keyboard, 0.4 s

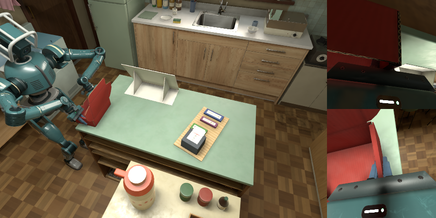R -558 1058 842, 53 83 -15, -28 0 -96, 10. L -487 1059 1061, 54 83 -16, 28 0 96, 10. Base. Camera 1945, 0 74 67, 100 1 0

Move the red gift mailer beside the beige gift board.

R> x1 L> a1 r11 x1
